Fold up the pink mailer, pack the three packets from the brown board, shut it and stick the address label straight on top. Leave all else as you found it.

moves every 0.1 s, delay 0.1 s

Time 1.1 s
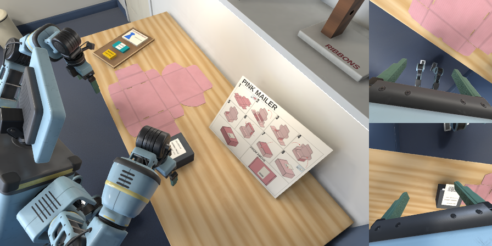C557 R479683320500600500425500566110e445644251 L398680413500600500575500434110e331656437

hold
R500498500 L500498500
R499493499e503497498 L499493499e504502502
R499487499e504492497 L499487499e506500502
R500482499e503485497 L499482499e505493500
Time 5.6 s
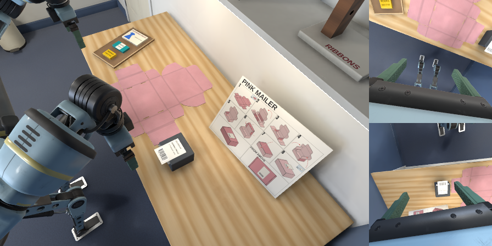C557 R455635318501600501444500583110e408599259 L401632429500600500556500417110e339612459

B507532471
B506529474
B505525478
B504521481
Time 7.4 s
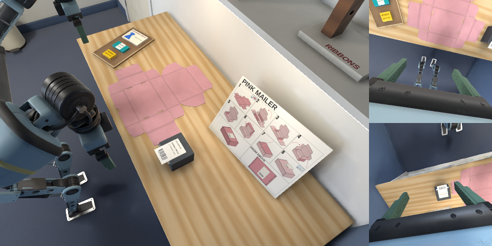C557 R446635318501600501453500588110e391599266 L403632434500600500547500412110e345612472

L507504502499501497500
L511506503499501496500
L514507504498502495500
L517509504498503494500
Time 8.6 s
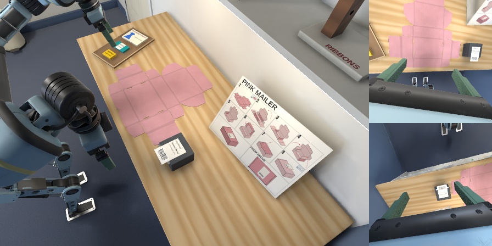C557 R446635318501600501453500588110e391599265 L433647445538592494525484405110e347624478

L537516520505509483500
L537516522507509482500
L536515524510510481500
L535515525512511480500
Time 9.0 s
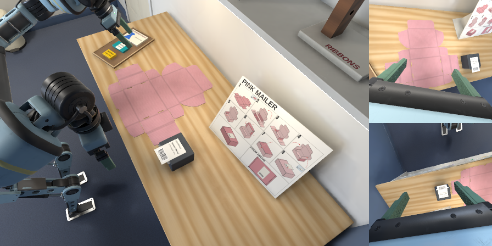C557 R446635318501600501453500588110e391599265 L447653453558582496509489401110e347633482

L534515526514511480500
L532515525516512480500
L528514525518513480500
L525515524521513481500e493530509
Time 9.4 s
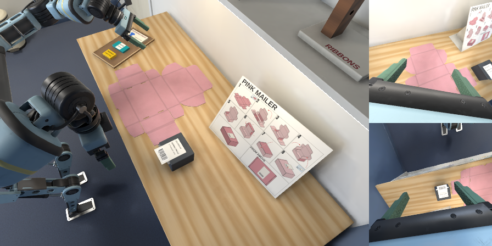C557 R446635318501600501453500588110e391599265 L461659464578562500491511401110e346643486

L522515522524513481500
L518516519526514481500
L512516515527515481500e491530508
L507517510529515481500e488531508
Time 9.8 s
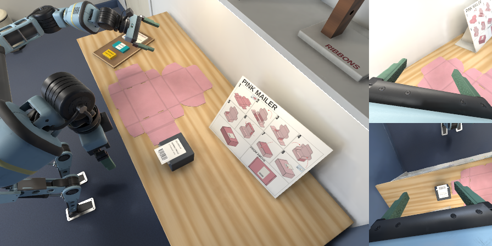C557 R446635318500600501453500588110e391599265 L469667472594534500480555419110e343655489

L503515505532516481500e490529506
L501506498539517480500
L500492493545516480500
L499479486547515480500
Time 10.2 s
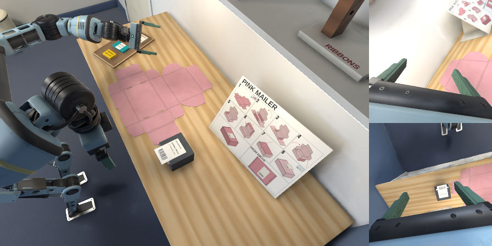C557 R446635318501600501453500588110e391599265 L470668472599512490486591461110e339664491

L497474481549514480500
L495478477550514481500
L492484475550514482500
L490491473550514482500
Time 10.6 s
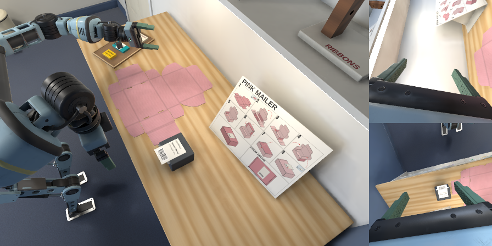C557 R446635318501600501453500588110e391599265 L467658461595496469518589542110e338662492

L488498472549515482500
L487505473549515483500
L486512476549515484500
L485518479548516484500
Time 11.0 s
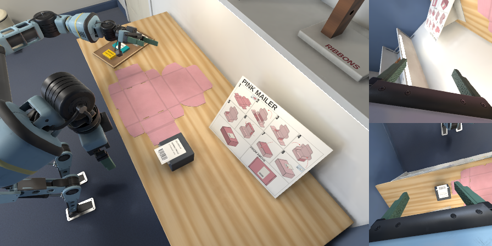C557 R446635318501600501453500588110e391599265 L461661450585504447549532581110e338660493

L484523483547517485500e499497501
L484528488546517487500e499498501
L484530494545517489500e499496501
L484532500544518490500e498494501
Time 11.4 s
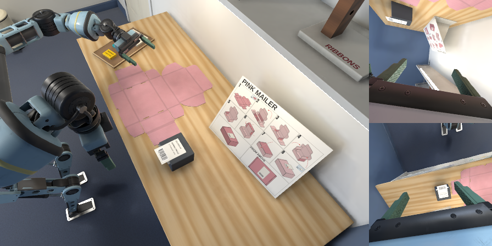C557 R446635318501600501453500588110e391599266 L455672445574524438567474570110e337659493

L484534505543518491500e499495501
L485534511540518492500e498496501
L485533516539518494500e501497500
L486531520538517496500e501496500
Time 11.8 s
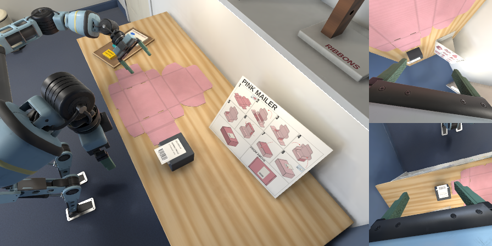C557 R446635318501600501453500588110e391599265 L447688451562556445573433514110e337657494

L486529523536517497500e499495501
L487526527533516499500e499495501
L488522529532515500500e500496500
L488519531530514501500e501496500
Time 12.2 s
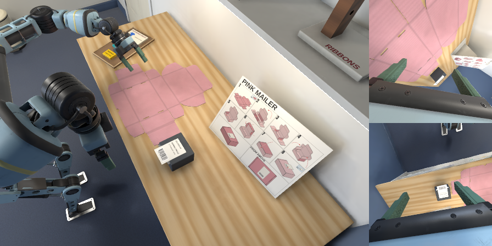C557 R446635318501600501453500588110e391599266 L442698461553576462569435469110e337655494

L489515531528513502500e501496500
L489514532527513503500e501497500
L490509530524512503500e501497500
L491507529522510504500e500497500
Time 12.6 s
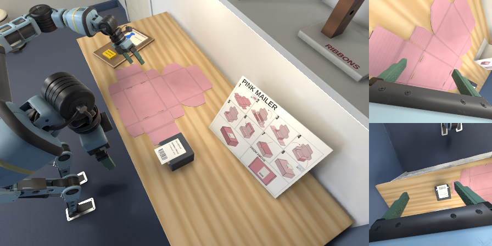C557 R446635318501600501453500588110e391599265 L438703474546588485561457434110e336654494

L491505527520509504500e501497500
L492503525518508504500e501498500
L493500524516506504500e501498500
L493501521514505504500e501499500
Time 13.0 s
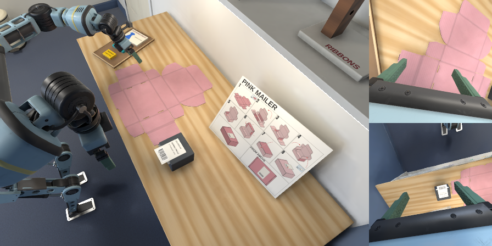C557 R446635318501600501453500588110e391599265 L435705486540592504554480418110e336653494

L494499518512505504500e500498500
L496498515510504503500e500498500
L497499512508503502500e501499500
L497499509506502502500e500499500
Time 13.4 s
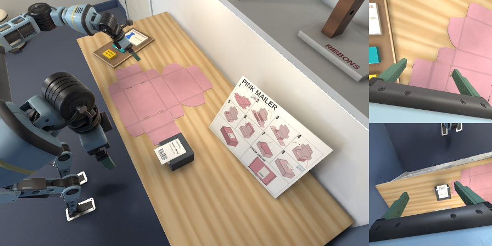C557 R446635318500600501453500588110e391599265 L433704492537592516549496413110e336653494

L498499506504502501500
L499500503502501501500
hold
hold
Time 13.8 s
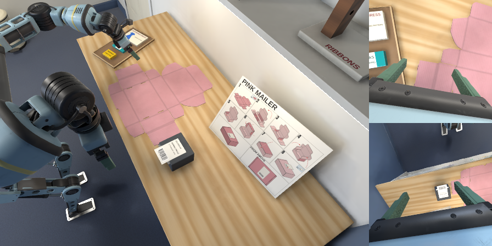C557 R446635318501600501453500588110e391599265 L432704494536591519548500412110e336652494

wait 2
R501500500
R503501499500499498500
R506502498500499497500
R509502497500498496500
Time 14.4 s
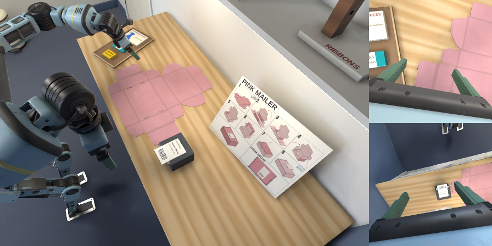C557 R447636318503600501452501588110e391599265 L432704494536591519548500412110e336652494

R512503497500498494500
R514504497500497492500
R516504495499496491500
R519503494499495490500
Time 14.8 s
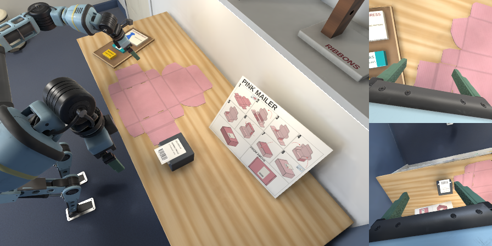C557 R453637316513599500448507585110e392601263 L432704494536591519548500412110e336652494

R522503494499495488500
R524503494499494487500
R526502494498493486500e498505494
R528500493497492485500e498505494
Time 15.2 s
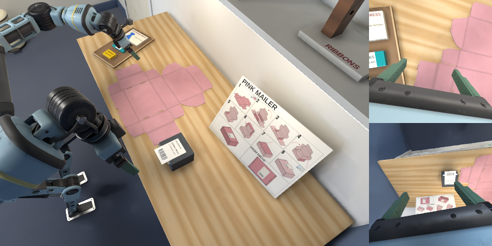C557 R463638314531595501443518580110e392604261 L432704494536591519548500412110e336652494

R529498493496490483500e498508492
R530497493495489482500e499510491
R531495494495488481500e499510491
R531492496494487480500e499511491
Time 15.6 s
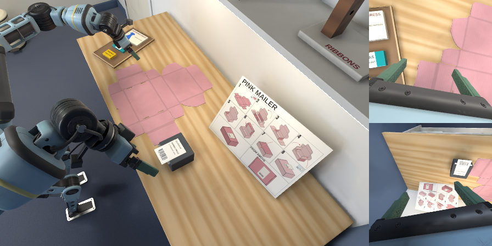C557 R478636311558582502438542566110e391607258 L432704494536591519548500412110e336652494

R530489498492486478500
R528487499490486478500
R527484501489484477500
R524483504488483476500
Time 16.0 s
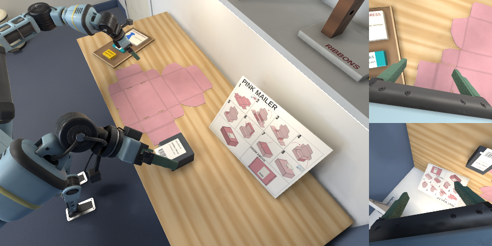C557 R488631310578563507442567548110e391613254 L432704494536591519548500412110e336652494

R521481507487483475500
R517478510486483475500
R513476512487483474500
R510475511488484474500e500520490
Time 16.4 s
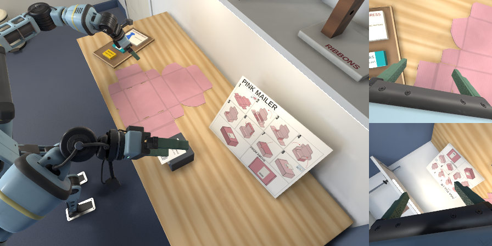C557 R496621315593529522468593516110e392620250 L432704494536591519548500412110e336652494

R508473509490485473500e501523490
R506471506493486473500e502527490
R503473503495487473500e503533490
R501476499496488474500e504535492
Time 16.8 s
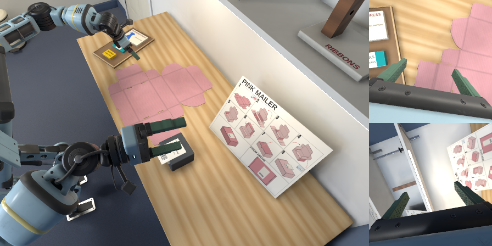C557 R498610317593498537500600503110e392631246 L432704494536591519548500412110e336652494

R499482497496489476500e505538494
R497490497494491476500e505538496
R496500499490492476500
R497512503484494477500
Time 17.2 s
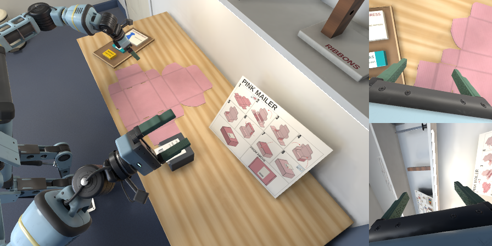C557 R496606317579470554540592494110e394647244 L432704494536591519548500412110e336652494

R500525509478497477500
R502536519473498476500
R502543530470498475500
R501547539469497475500
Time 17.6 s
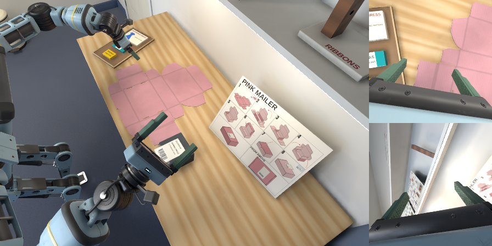C557 R497619324567467567566567467110e399662247 L432704494536591519548500412110e336652494

R498548548469495475500
R494548555469492475500
R489549560468490474500
R485548563468489472500
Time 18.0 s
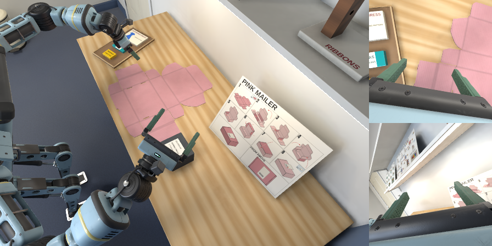C557 R495640346548481586587518455110e407672257 L432704494536591519548500412110e336652494

R482548564469487471500e521509528
R480547563470485471500e522504530
R478546559471484470500e521500530
R477546555471483470500e520498530
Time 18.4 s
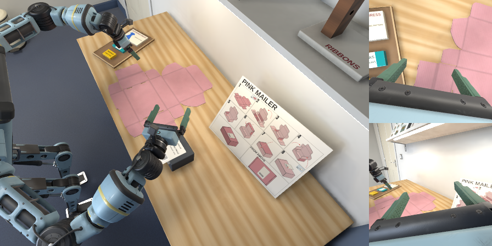C557 R485664375522509597588455484110e416675270 L432704494536591519548500412110e336652494

R477543550471482470500e520494531
R479540543472481470500e518492531
R481538537473481470500e517489531
R484536530473481471500e515487529
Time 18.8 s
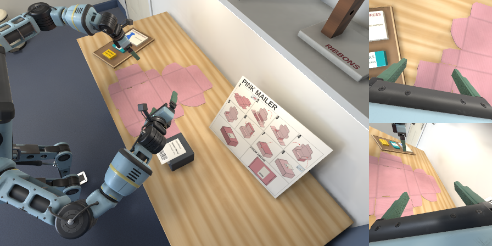C557 R477679391507538592562426525110e424672284 L432704494536591519548500412110e336652494

R488532523474481472500e513486528
R493528517475481473500e512483528
R497524513476482474500e510482526
R501520508476484475500e508482524
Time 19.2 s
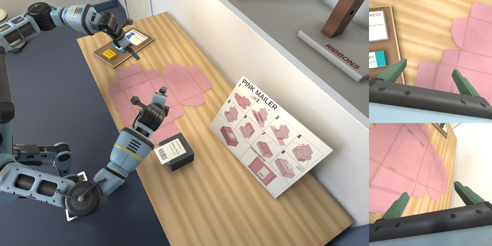C557 R474692399505567574518427566110e430666295 L432704494536591519548500412110e336652494

R504515504477485476500e507482523
R506510501478485478500e505481520
R508507498479487480500e504483519
R510503497481489482500e503483517
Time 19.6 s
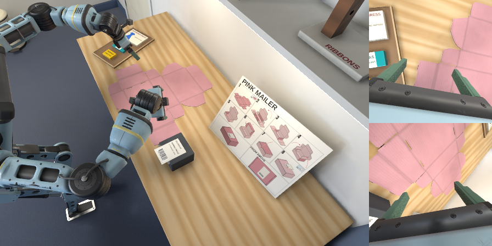C557 R477697400518585548477456587110e432658304 L432704494536591519548500412110e336652494

R511500496482490484500
R511498495484491485500
R511496495486492487500
R510496495487494489500
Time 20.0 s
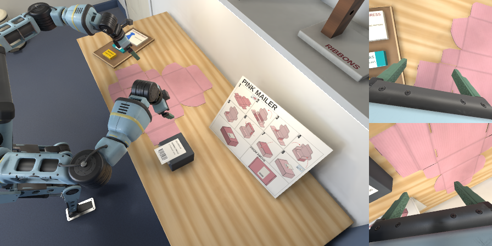C557 R482696397531590532458483589110e433653310 L432704494536591519548500412110e336652494

R509494496489495491500
R507495497491496492500
R505496497493498494500
R503497498496498496500
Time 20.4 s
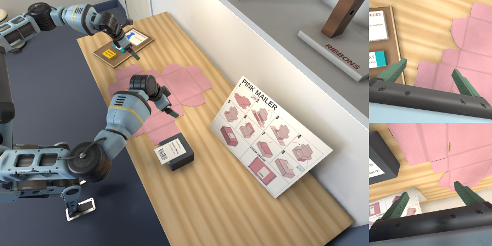C557 R485694396539589522453499588110e433649314 L432704494536591519548500412110e336652494

R502498499498499498500
hold
R500500500
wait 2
R506519503500500500460 L505513503500500500460
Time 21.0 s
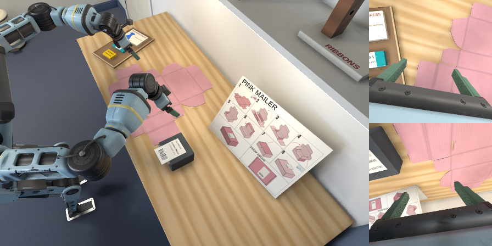C557 R485694396540589522452500588110e433649314 L432704494536591519548500412110e336652494

R512539506500500500460 L511526506500500500460
R514550508500500500460e500520515 L514534508500500500460
R514547508500500500460 L515532508501500500460
R513546507500500500460 L513531507501500500460
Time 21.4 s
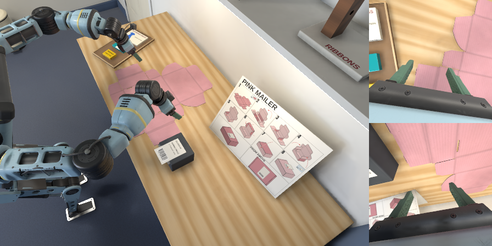C557 R490710398540589521452500588073e433657320 L437715497535592519548500412066e341659491

R512545507500500500460 L512530507500500499460
R508536505500500499460 L508526505500500499460
R503525502500500499463 L503521502500500500470
R500515499 L500515500
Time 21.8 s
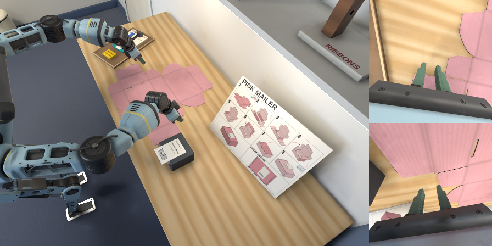C557 R494727401540589521452500588015e431665326 L441727499536591519548500412008e345665486

R499511500 L499511499
R500506500 L500506500
hold
L500500500
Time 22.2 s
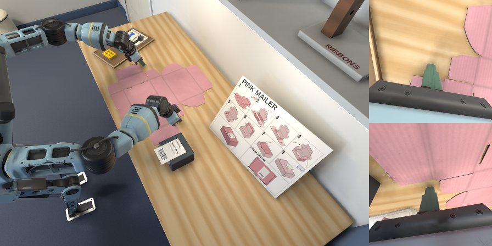C557 R494731401540589521452500588000e431666326 L441731499535591519548500412000e345666486

hold
R500501500
R500503500 L500503500
R500505500 L500505500
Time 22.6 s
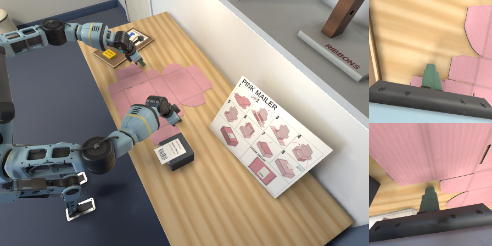C557 R494731401540589521453500588000e431667326 L441731499536591519548500412000e345666486

R500504500 L500504500
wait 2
R500503500
R500506500
hold
